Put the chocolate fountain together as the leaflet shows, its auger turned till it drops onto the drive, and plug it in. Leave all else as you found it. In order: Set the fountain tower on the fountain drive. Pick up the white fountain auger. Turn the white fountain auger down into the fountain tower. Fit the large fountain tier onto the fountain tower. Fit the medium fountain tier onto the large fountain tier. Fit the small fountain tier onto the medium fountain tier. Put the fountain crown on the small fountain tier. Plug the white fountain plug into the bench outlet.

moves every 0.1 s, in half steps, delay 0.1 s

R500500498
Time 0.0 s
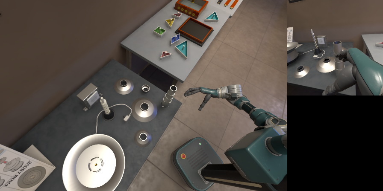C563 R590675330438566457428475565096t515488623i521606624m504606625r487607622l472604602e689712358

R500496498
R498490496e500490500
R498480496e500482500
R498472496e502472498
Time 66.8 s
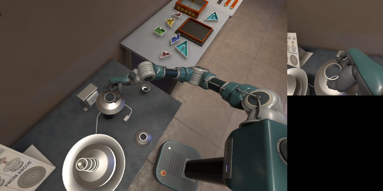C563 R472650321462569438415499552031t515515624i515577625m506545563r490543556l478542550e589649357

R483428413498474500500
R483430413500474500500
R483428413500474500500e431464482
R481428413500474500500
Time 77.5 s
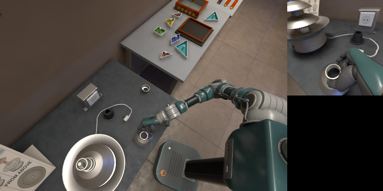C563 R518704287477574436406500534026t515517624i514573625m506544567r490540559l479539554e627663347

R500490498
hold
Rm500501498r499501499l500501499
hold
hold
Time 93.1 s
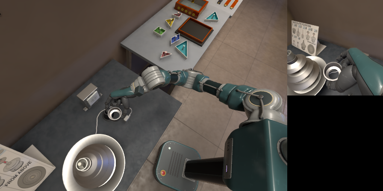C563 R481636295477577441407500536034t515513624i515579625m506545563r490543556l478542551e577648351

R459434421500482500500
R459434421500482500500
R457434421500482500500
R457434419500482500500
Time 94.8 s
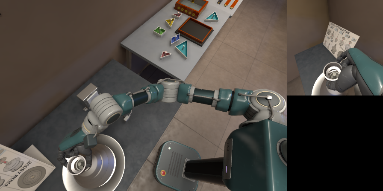C563 R457627248501577437400500499034t515513624i515579625m506545563r490543556l478542551e540631322

R500514502502500502500t500519497
R500520502
R502520500
R502520498
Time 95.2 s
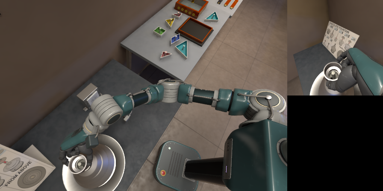C563 R457631249501578437400500499034t515513624i515579625m506545563r490543556l478542551e541633323

R502516498
hold
R502504498
hold
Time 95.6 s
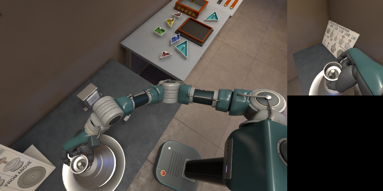C563 R457633249500578437400499498034t515513624i515579625m506545563r490543556l478542551e542635323

hold
R500504498t500509499i501491499
R502504500t499500500i500499500
R502504502t500499500i500501500
R502502502t500499500i500502500
R502502502t500499500i500502500
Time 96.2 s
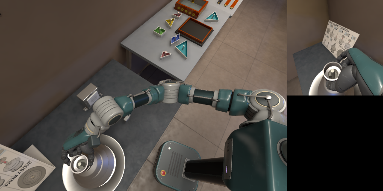C563 R457633250500578437400499498037t516511624i515581625m506545563r490543556l478542551e542635323

Rt499498500i500503500
Rt499492500i500508500m500499504r500498504l500498503
Rt499492500i500509500m500499506l500499503
Rt499494500i500506500m500500507r500498507l500499503
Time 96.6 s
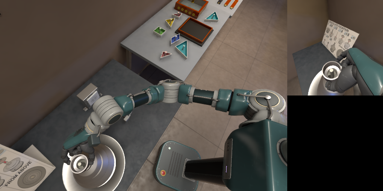C563 R457633250501578437400500499041t516508624i515584625m506545563r490543556l478542551e543635323

Rm500500506l501498505
R502496500m500500505l501498505
R501480514500502500500m500499504r500500502
R506470532500504498500r500500502
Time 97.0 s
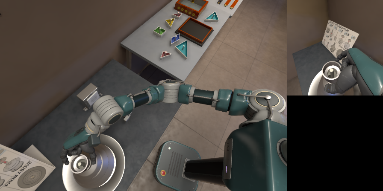C563 R457633251501578437400500499050t515502624i515590625m506544572r490541563l479539558e543634324

R521488557498514496500r500500502l500500501
R537518576494524492500r500500502
R547540585493532490500e562540564
R549550583493534490500
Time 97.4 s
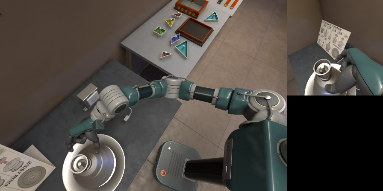C563 R460632262497577436400503509049t515502624i515590625m506543574r490541565l478539559e547636331

R549556579493534490500
R547556577493534490500
R547556579495534488500
R549556579495534488500
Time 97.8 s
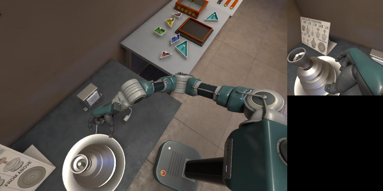C563 R470643280485573433406511533049t515502624i515590625m506543574r490541566l478539559e563646343

R549556579495534490500
R549554579493534490500
R551552577495534490500
R553550577497536490500e580508529
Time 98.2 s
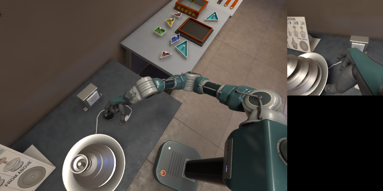C563 R480655298474571435419521555049t515502624i515590625m506543574r490541566l478539559e580652350

R557548576499536490500e580502529
R562546574500534492500
R566544572502534492500
R568540570504536492500
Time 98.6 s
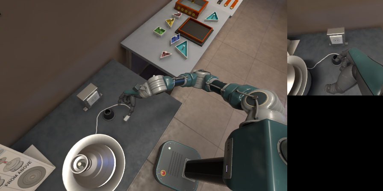C563 R491665315463572442438527573049t515502624i515590625m506543574r490541566l478539559e597653356

R572534569506536494500
R576532569508536494500
R580528565512534495500
R580526563514534495500e575466517
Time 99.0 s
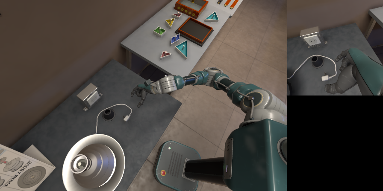C563 R506673331452576456461526588049t515502624i515590625m506543574r490541566l478539559e615651359

R580524561514534495500
R581524559514534495500
R583522557514534495500
R583522559514534495500
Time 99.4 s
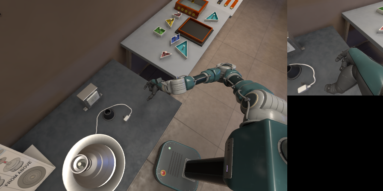C563 R523679346446581477485518597049t515502624i515590625m506543574r490541566l478539559e630644362

R581522559514534495500e549450511
R579524559514534495500
R575522557514532497500
R569520550514530497500
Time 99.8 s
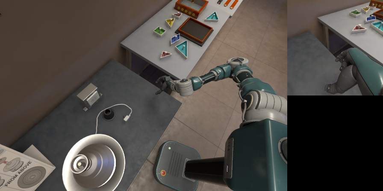C563 R540684360446584498510508599049t515502624i515590625m506543574r490541566l478539559e641635364

R554514537510522497500
R535508524506514496500
R515504511504508498500
hold
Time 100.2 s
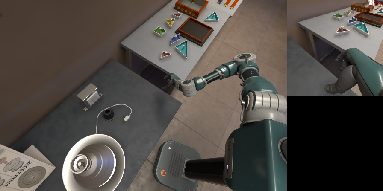C563 R552688370448585513526501596049t515502624i515590625m506543574r490541566l478539559e646628364

R500500498
hold
hold
B503505500
B508514500
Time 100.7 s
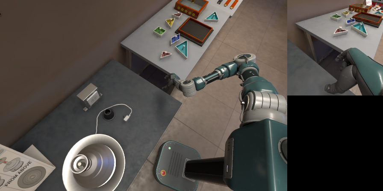C563 R552688370449585515528500596049t515502624i515590625m506543574r490541566l478539559e645629364

B515525499
B520535499
B525543500
B529549500
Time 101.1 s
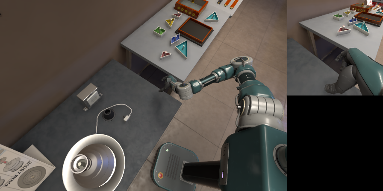C563 R545688364449584515528500596049t515502624i515590625m506543574r490541566l478539559e638630357

B532553499
B533556499
B534558499
B534558499
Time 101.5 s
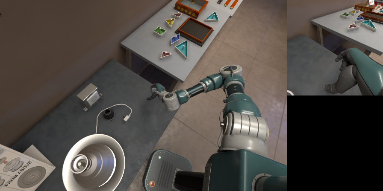C563 R524688348449585515528500596049t515502624i515590625m506543574r490541566l478539559e618629341

B533556499
B531552500
B528547500
B524540499
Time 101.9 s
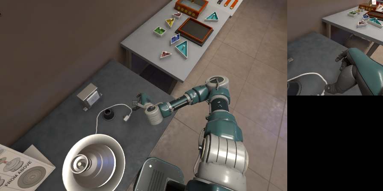C563 R500688329449585515529500596049t515502624i515590625m506543574r490541566l478539559e591629320

B519532499
B513523500
B508514500
hold
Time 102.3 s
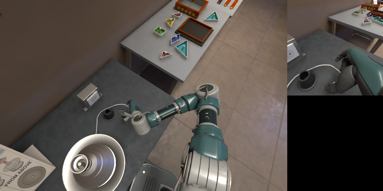C563 R489688320449585515529500596049t515502624i515590625m506543574r490541566l478539559e583628314

hold
hold
hold
hold
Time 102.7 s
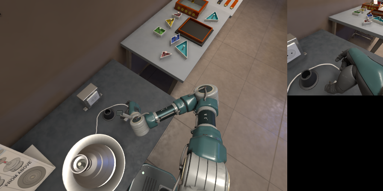C563 R489688320449585515529500596049t515502624i515590625m506543574r490541566l478539559e582629313

hold
hold
hold
R511514491500508500500t500501500i500499500
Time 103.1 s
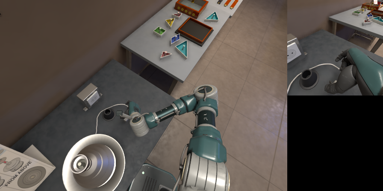C563 R488688319449585515529500596049t515502624i515590625m506543574r490541566l478539559e582629313

R521528483500516500500t500506500i500494500
R532542476500524500500t500507500i500495500
R536548476502528500500t500505500i500495500r500500499
R529544480502524500500t500501500i500499500r500499500
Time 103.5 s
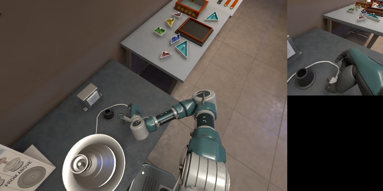C563 R492693317451585520538500592043t515507624i515586625m506543574r490541566l478539559e582637309

R521530485500518500500t500504500i500495500
R510514493r500500501e505522482
R504504496e505510490
Rt500502500i500497500e502500498
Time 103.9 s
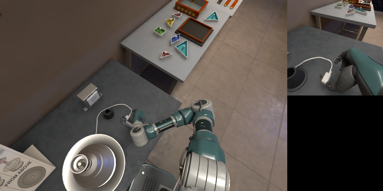C563 R497700314454585527551500586037t515511624i515582625m506543574r490540566l478539559e583646303

Rt501509499i501490499m500500498r500500498l501500499
Rt501500500i500499500m500500501r500500499l501500501
Rt500499500i500503500
R500500498t500497500r500500501l500500501
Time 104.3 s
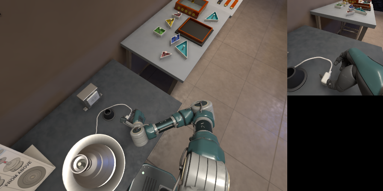C563 R497700314454585527551500586029t516515624i515576625m506543573r490540565l479539559e584646302

Ri500503500
hold
hold
R492514498
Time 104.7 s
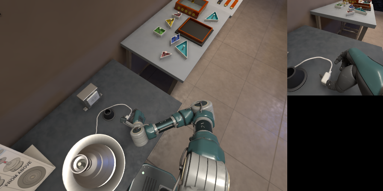C563 R497700315454585527550500586033t515514624i515580625m506543575r490540566l479539560e584646302

R484532497
R480544499500502500500
R482546499
R486540499e485520489
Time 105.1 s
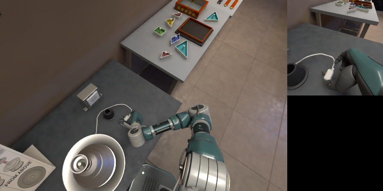C563 R494707315454585527551500586033t515514624i515580625m506543575r490540566l479539560e582651299

R492530502
R494524502
R496520500
R498512500
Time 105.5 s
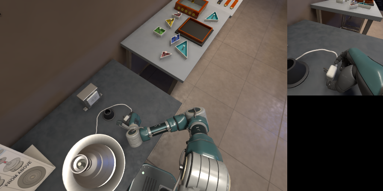C563 R492714315454585527551500586033t515514624i515580625m506543575r490540566l479539560e579655297

hold
hold
hold
Rt500505500i500495500
hold
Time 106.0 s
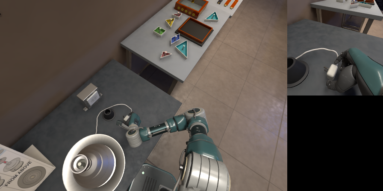C563 R492715315454585527551500586033t515514624i515580625m506543575r490540566l479539560e579656297

Rt500505500
Rt500504500i500495500
Rt500503500i500495500
Rt500503500
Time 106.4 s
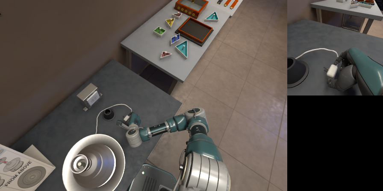C563 R492715315454585527551500586025t516519624i515575625m506543575r490540566l479539560e579656297

Rt499503500i499495500
Rt499504500i499500500
Rt500502500i500496499m500500499
Rt501508499i501489498m500500497r500500498l500500498
Rt501514497i502482496r500500497l501500497
Rt501511498i501487498m500500497
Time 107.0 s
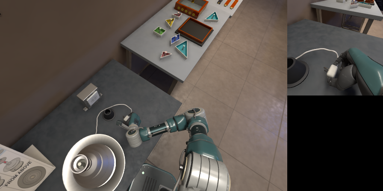C563 R492715315454585527551500586021t515522624i515573625m506543573r490540565l479539559e579656297

R500490496t501512497i501487497m500500497r500500497l501501497
R500472496t501510498i501489498m500500497r500500497
R498452500t501506499i501493499m500500497l500500498
R498440500t500506499m500500497r500500497l500500498e501476522
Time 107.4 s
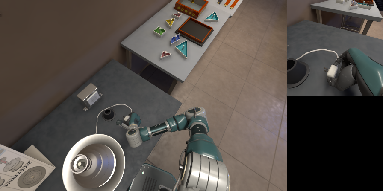C563 R492712315454585527551500586021t515522624i515572625m506543569r490540561l479540555e579655297

R500442498t500508498i501492498m500500497l500500498e501474522
R500454498t501510498i501489498m500500497r500501497l500501498
R500472498t501512498i501488498m500500497l500501498
R500486498t502514497i502487497r500501498
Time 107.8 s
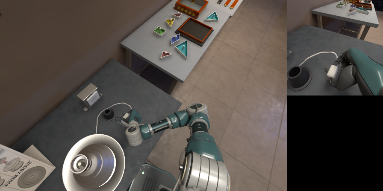C563 R492701315454585527551500586021t515522624i515572625m507543566r490540558l479540553e579651301

Rt502515497i502485497m500501498l500501498
Rt502516496i502484496r499501499
Rl500501499
R498498502498500502500m500501499r499501499
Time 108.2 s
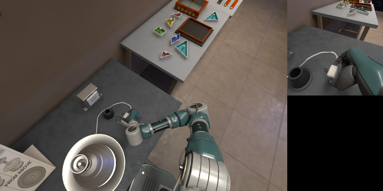C563 R492700315454585527551500586021t515522624i515572625m507544563r490541557l478541551e579651301

R494494508492500506500
R489490515485500511500
R487486523477500517500
R482482529473502518500
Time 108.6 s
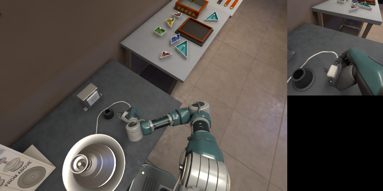C563 R490699318449584520551510586021t515522624i515572625m506545562r490542556l478542551e580648302

R480482529471502520500e522480501
R478482529471500520500e522492493
R480482529471500520500e518488497
R480482531471500522500e514484503
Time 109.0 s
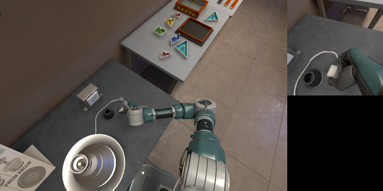C563 R485695324438578502548536580021t515522624i515572625m506545562r490542556l478542551e584644303

R480484531471502522500e510488503
R478486529471502520500e504494502
R476488527473500520500e498498502
R474490524473500522500e496504500
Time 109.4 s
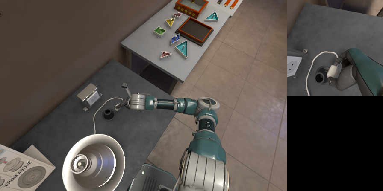C563 R480692330427567487541559569021t515522624i515572625m506545562r490542556l478542551e586642304

R473494520471502522500e490510499
R473498518471502520500
R471500518471500520500
R469504516471500520500
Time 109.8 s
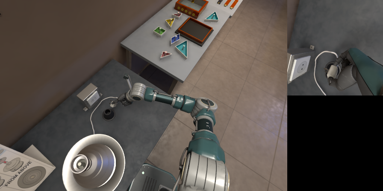C563 R473691334417550475531578554021t515522624i515572625m506545562r490542556l478542551e584644304

R467508512471502520500
R465510510471502522500
R463512508471502522500
R463512508473500520500
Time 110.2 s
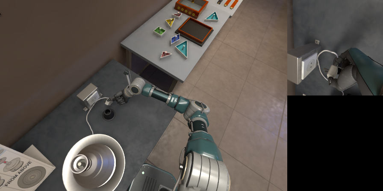C563 R466692337411530466518592535021t515522624i515572625m506545562r490542556l478542551e578650303

R463514508473500520500
R462518506473502520500
R458522501473502520500
R462524500477500517500
